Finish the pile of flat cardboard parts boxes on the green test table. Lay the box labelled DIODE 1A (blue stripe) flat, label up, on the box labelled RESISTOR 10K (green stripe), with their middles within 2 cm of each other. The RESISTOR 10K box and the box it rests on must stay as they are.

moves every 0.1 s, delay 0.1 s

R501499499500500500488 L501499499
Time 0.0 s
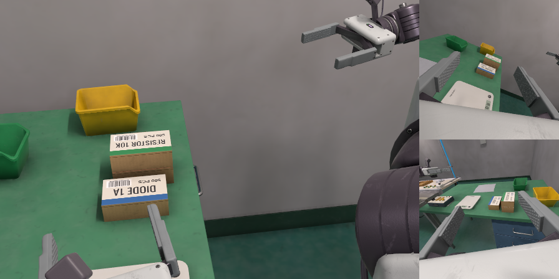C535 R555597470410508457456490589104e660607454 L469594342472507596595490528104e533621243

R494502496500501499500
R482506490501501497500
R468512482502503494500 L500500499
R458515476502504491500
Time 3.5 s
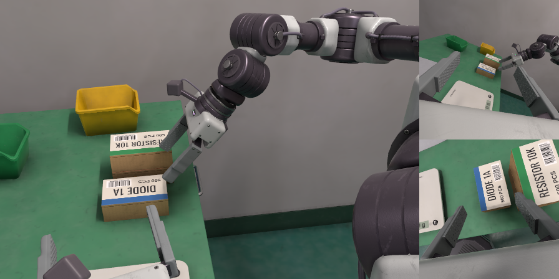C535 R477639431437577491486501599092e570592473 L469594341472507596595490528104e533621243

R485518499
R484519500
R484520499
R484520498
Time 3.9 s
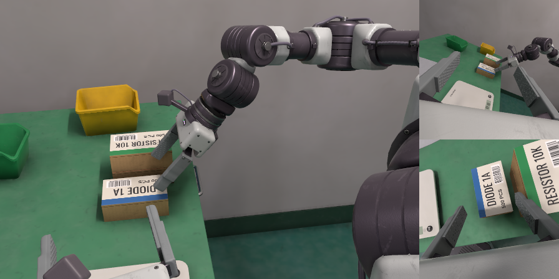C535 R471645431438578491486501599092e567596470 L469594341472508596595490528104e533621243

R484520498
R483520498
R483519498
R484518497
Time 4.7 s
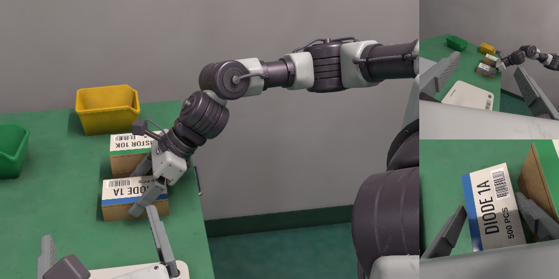C535 R458660429437577491486501599091e560603463 L469594341472508596595490528104e534621243

R500501499
hold
hold
R501491497
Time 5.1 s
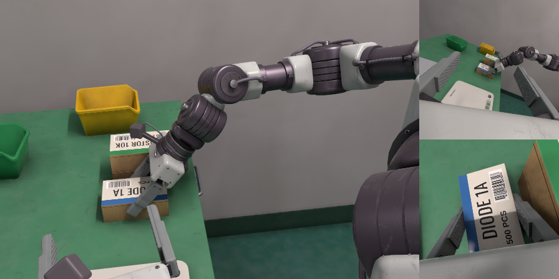C535 R458661429437577491486501599079e560604462 L469594341472507596595490528104e534621243

R501480495
R501465493
R503457494
R504452499
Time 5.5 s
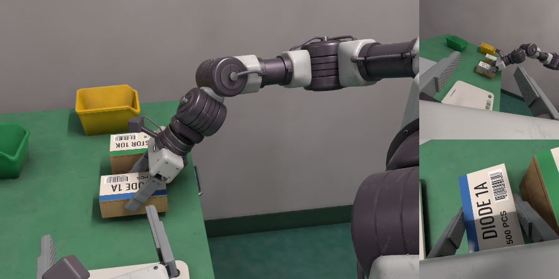C535 R458653427437577491486501599079e558599463 L469594341472507596595490528104e534621243

R503452507
R502458520
R501466531
R501478541
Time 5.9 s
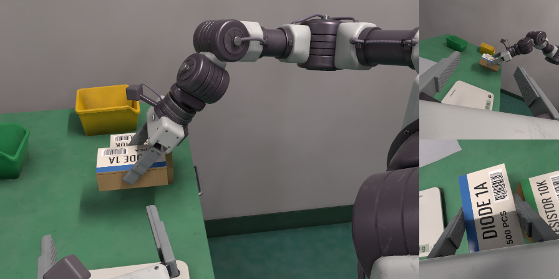C535 R458638429437577491486500599079e556591466 L469594341472507596595490528104e534621243

R501488544
R502497545
R502501541
R501504532
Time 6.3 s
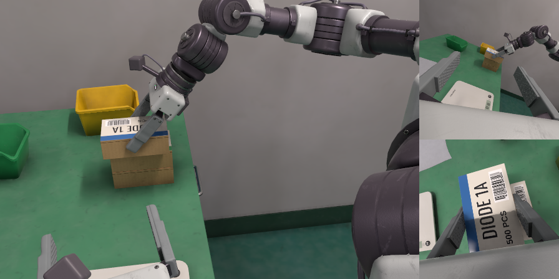C535 R458633446437577490486501599079e561586470 L469594341472507596595490528104e534621243

R501504522
R501502511
hold
hold
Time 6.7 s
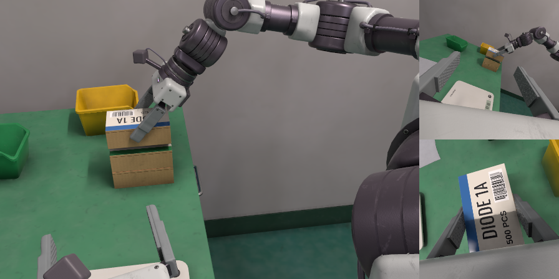C535 R458635455437577490486501599079e564586472 L469594341472508596595490528104e534621243

hold
R502503500
R501507500
R501510501
R501508501
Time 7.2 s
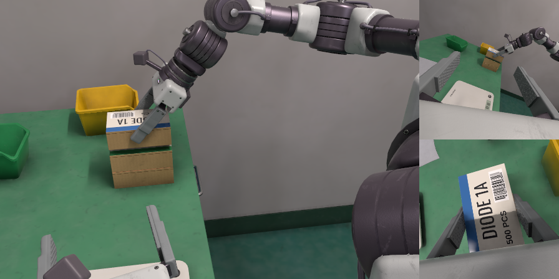C535 R458636455437577491486500599079e564586472 L469594341472507596595490528104e534621243

R502506500
R502504499
hold
hold
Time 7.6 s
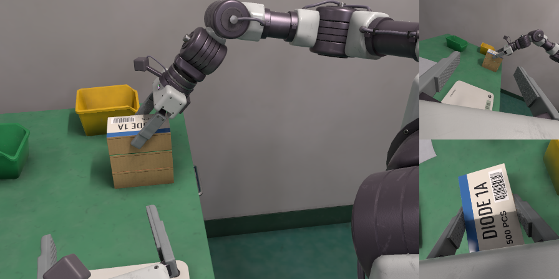C535 R458639456437577491486500599079e564588471 L469594341472507596595490528104e534621243

R501501500
hold
hold
R501499500
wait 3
Le500497498
hold
hold
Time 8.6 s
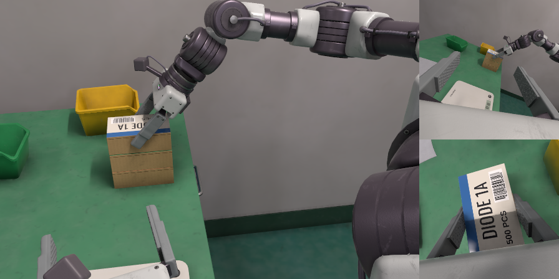C535 R458639456437577491486501599078e564588471 L469594341472507596595490528104e534620242

hold
R501499500500500500526
hold
hold
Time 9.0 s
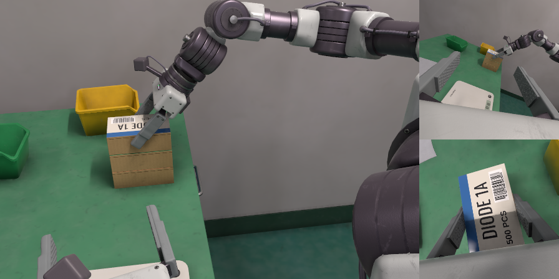C535 R458639456437577491486501599081e564588471 L469594341472507596595490528104e534620242

hold
hold
hold
R503497500
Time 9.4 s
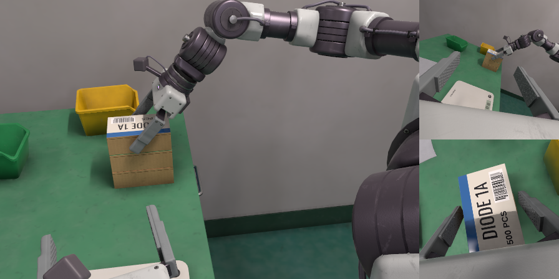C535 R458639456437577491486501599104e564588471 L469594341472507596595490528104e534620242

R509488501
R515477501
R523465501
R527459499
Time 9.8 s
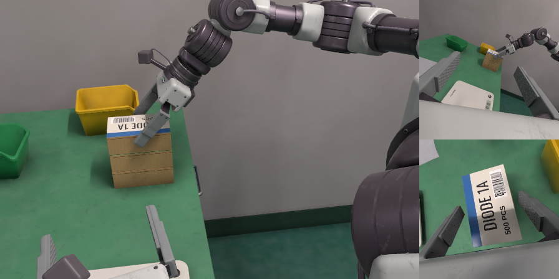C535 R462633456437577491486500599104e566586473 L469594341472507596595490528104e534620242

R529458498
R528462496e515475511
R525469495e515474510
R520476495e512473508
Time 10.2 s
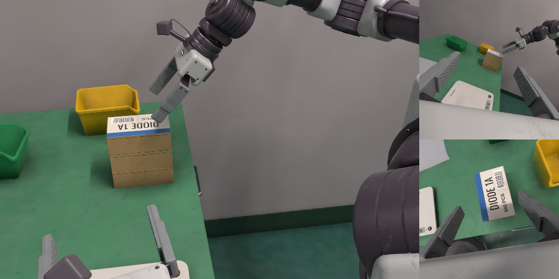C535 R472618455437577491486500599104e572578478 L469594341472507596595490528104e534620242

R513486497500500499500
hold
hold
hold
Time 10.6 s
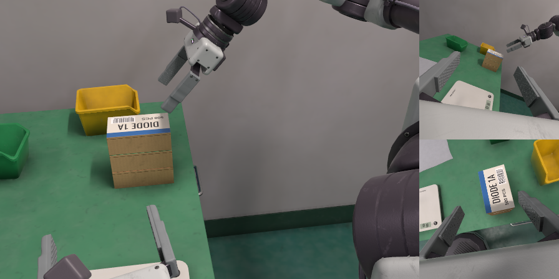C535 R476614454437577491487500599104e576571480 L469594341472507596595490528104e533621242

hold
hold
hold
hold
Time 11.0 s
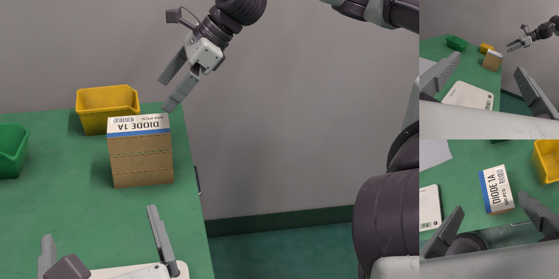C535 R476614454437577491486500599104e576571480 L469594341472507596595490528104e533621242

hold
hold
hold
hold
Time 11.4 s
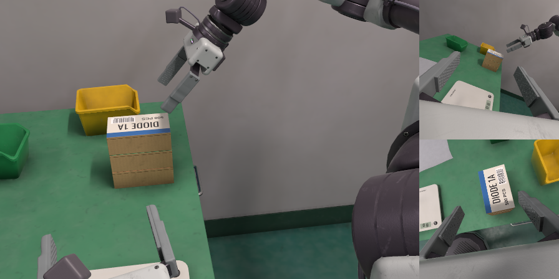C535 R476614454437577491486500599104e576571480 L469594341472507596595490528104e533621242

done
